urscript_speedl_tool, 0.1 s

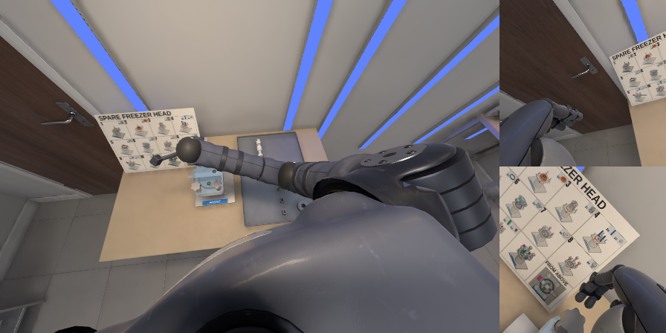R -218 581 347, -1 100 1, -36 -1 93, 45, tips 15 17 124, 24 76 125, 6 77 125, -10 40 66, -22 39 59. L -568 256 39, 0 100 0, 48 0 -88, 96, tips 15 12 123, 21 -106 124, 4 -106 125, -13 -107 122, -28 -104 102. Base. Head -29 62. Camera 791, 0 89 46, 100 0 0

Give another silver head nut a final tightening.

speedl(in_tool([-0.014, -0.034, -0.065, -0.01, 0.01, -1.07]), a=5) # right
rq_move(134) # right
set_thumb([0.000, 0.000, 0.000]) # right
set_index([0.000, 0.011, 0.001]) # right
set_middle([0.000, 0.000, 0.000]) # right
set_ring([0.000, 0.000, 0.000]) # right
set_little([0.000, 0.000, 0.000]) # right
speedl(in_tool([0.000, 0.000, 0.000, 0.00, 0.00, 0.00]), a=5) # left
rq_move(0) # left
set_thumb([0.000, 0.000, 0.000]) # left
set_index([0.000, 0.000, 0.000]) # left
set_middle([0.000, 0.000, 0.000]) # left
set_ring([0.000, 0.000, 0.000]) # left
set_little([0.000, 0.000, 0.000]) # left
set_base([0.000, 0.000, 0.00])
set_head([0.00, 0.00])
